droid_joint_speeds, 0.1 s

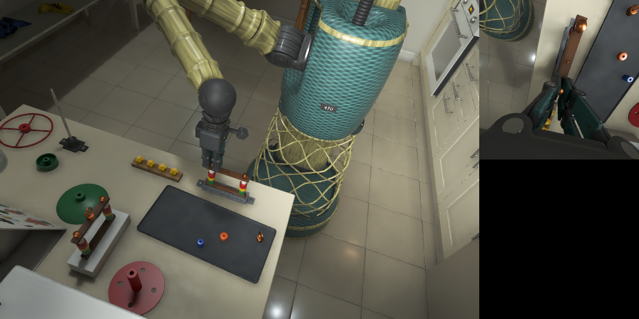R joints 143 54 41 119 114 75 -40, 623 -295 122, 1 0 -100, 100 -2 1, 7. Torso joints 452. Base. Camera 1188 -121 818, -65 -11 -75, -30 95 11

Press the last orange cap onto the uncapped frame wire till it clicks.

[-0.04, -0.01, -0.01, 0.00, -0.03, -0.04, 0.00, 1.00, -0.002, 0.000, 0.000, 0.00]
